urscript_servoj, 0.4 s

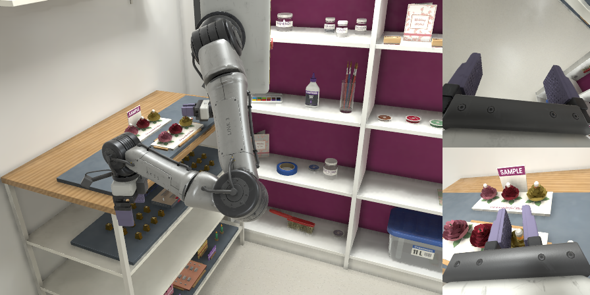R joints 30 69 -119 116 -79 -95 -44, 253 -374 99, 100 -3 -4, -3 -100 0, 20. L joints -22 44 1 133 42 -101 28, 266 363 112, 0 0 -100, 0 -100 0, 94. Torso joints 549. Base. Camera -79 1251 742, 10 -89 -45, -99 -10 -4
servoj([0.5234, 1.1980, -2.0845, 2.0271, -1.3701, -1.6628, -0.7682]) # right
rq_move(201) # right
servoj([-0.3775, 0.7716, 0.0234, 2.3130, 0.7327, -1.7619, 0.4864]) # left
rq_move(0) # left
set_torso([0.549])
set_base([0.000, 0.000, 0.0000])

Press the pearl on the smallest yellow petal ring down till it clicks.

servoj([0.5291, 1.2042, -2.0812, 2.0338, -1.3680, -1.6546, -0.7698]) # right
rq_move(255) # right
set_base([0.000, 0.000, 0.0001])
